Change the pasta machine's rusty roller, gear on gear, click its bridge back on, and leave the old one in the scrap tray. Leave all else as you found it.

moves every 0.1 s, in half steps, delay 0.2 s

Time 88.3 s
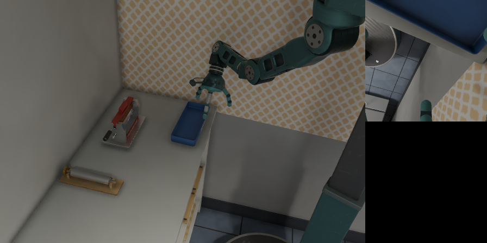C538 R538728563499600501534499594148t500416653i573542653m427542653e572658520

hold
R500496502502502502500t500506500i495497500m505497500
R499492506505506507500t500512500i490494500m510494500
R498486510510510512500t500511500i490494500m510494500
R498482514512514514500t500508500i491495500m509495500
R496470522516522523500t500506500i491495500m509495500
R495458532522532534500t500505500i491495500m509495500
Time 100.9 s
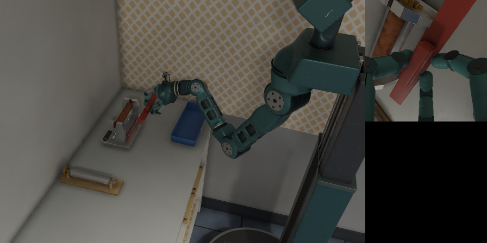C538 R477734556449585516582553480022t500474652i514508649m486508649e557723497

R514566502493500483500
R506546501
R500530500
R500514500
R500504500
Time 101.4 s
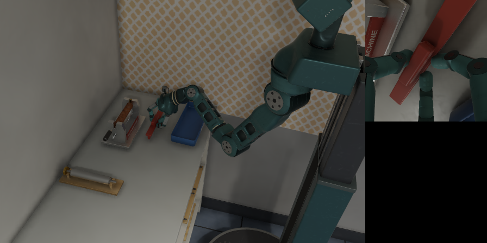C538 R481751557462592510589539477022t500474652i514508649m486508649e557723497

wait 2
Rt500524489i482490488m518490488
Rt500519493i488493493m512493493
Rt500515495i492496496m508496496
Rt500512496i496497498m504497498
Rt500511497i498499499m502499499
Rt500509497i499500499m501500499
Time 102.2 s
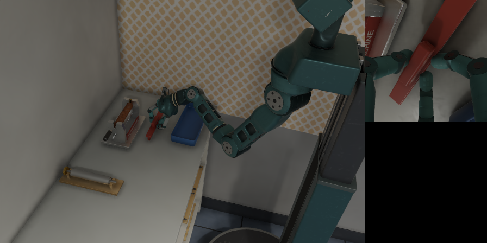C538 R481751557462592510589539477023t500474652i515508649m485508649e557723497

Ri500500499m500500499
Rt500507497i501500500m499500500
R500502500498500500500t500507498
Rt500503499i503502502m497502502
Rt500497500i508505503m492505503
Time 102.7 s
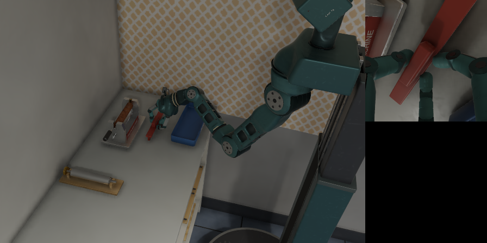C538 R481751557462592510589539477025t500474652i516509649m484509649e557723497

Rt500493500i512507503m488507503
Rt500493500i511506502m489506502
hold
hold
Rm499500500
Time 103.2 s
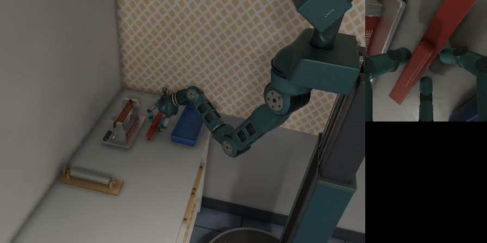C538 R481751557462592509589539477048t500467652i528516652m472516652e557723497

hold
hold
hold
hold
hold
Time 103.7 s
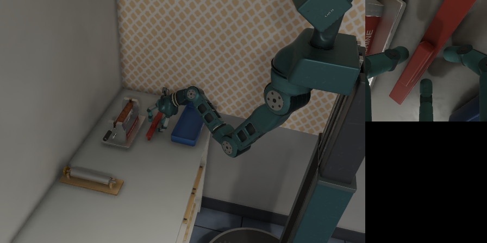C538 R481751557462592509589539477051t500466652i529517652m471517652e557723497

hold
R502484498t500494500i505503500m495503500
R504468499i506503500m494503500
R506448499t500495500
R507440497
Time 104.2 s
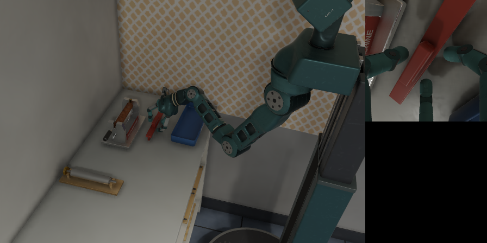C538 R481749557462592509589539477057t500463652i532518652m469518652e557723497

R501442496503500505500
R493452495508500514500
R476456488513500531500
R458456483519502544500
R435462477519502544500
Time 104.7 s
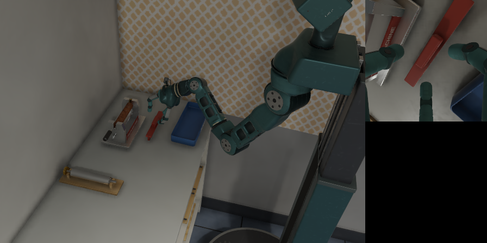C538 R481736556456589513586546478064t500460652i535520652m465520652e557723497

R415472473513500533500
R405476471499498504500
R409478474489498480500
R434480483486498475500
R463488492489500482500
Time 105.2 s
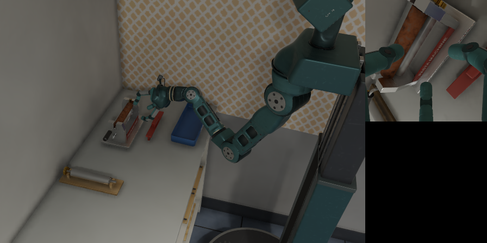C538 R461727550438576520574565483064t500460652i535520652m465520652e550721495

R487494496494500489500
hold
hold
R500500500
R498502502
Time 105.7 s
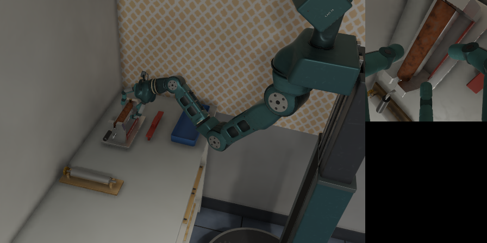C538 R455725548448584514582554479064t500460652i535520652m465520652e543717498

R493512503
R487524506500500502500
R481532507
R477536506
R477534504
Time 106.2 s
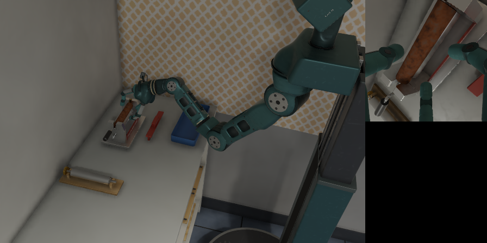C538 R453728549447584514581554479064t500460652i535520652m465520652e543717498

R481530505
R487522504
R491514503
R496508501
hold
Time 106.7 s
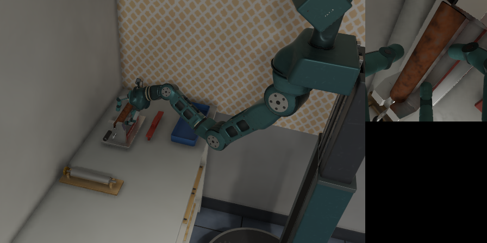C538 R448736550447584514581554479064t500460652i535520652m465520652e542716498

R500500500
hold
Rt500503500i498499500m502499500
Rt500508500i493496500m507496500
R502500500t500512500i490494500m510494500
R502502498t500512500i490494500m510494500
R504502499t500512500i490494500m511494500
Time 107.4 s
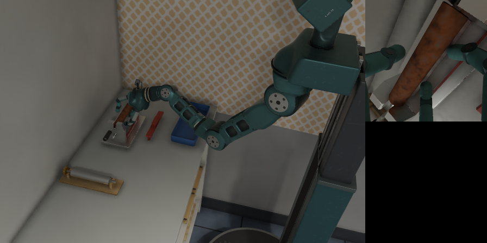C538 R448736550447584514581555479050t500468652i529517652m471517653e542716498

Rt500502499i495497500m505497500
R504504499t500510495i490494495m510494495
Rt500520491i480488488m520488488
Rt500528487i474485483m526485483
Ri478487485m522487485
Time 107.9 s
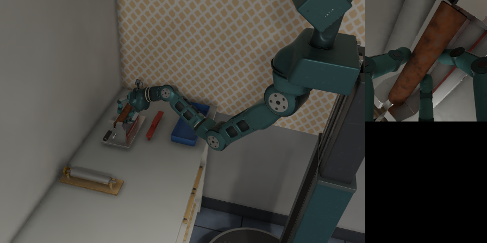C538 R448736550447584514581555479033t500469653i519511651m481511651e542716498

Ri482490489m518490489
R502486500i485491491m515491491
R502474500i486491492
R502460500i484491490m517490490
R502450498
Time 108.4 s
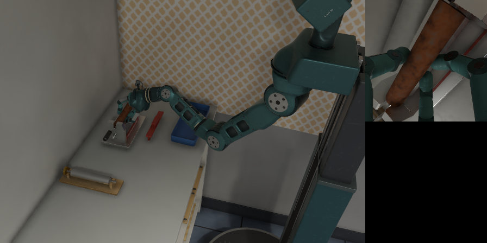C538 R448736550448584514581554479025t500468653i513508647m487508647e542716498

R502438498
R504434499
R516444503503500505500
R535466506505502507500
R571486512510502514500
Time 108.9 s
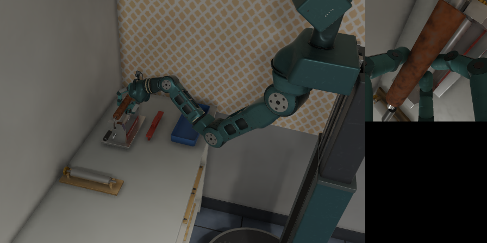C538 R449723550447584514581555479025t500468653i513508647m487508648e540714501

R602498518513504518500
R624506521513504520500
R630508522511504516500
R632514525508504510500
R630520524502504498500
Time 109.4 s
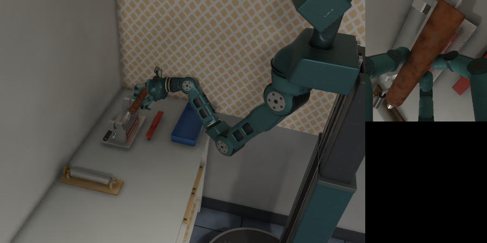C538 R471720554437574523572567483025t500468653i513508647m487508648e559725494

R624534523493502483500
R616548524485502469500
R607562525479502458500
R599568523478502452500
R578558518479500456500
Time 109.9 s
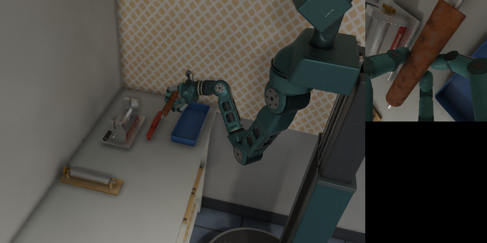C538 R503729560446582522579558478025t500468653i513508647m487508648e570727493

R555544512484500465500
R531526507488500478500
R518516503492500486500
R510506502497500493500
hold
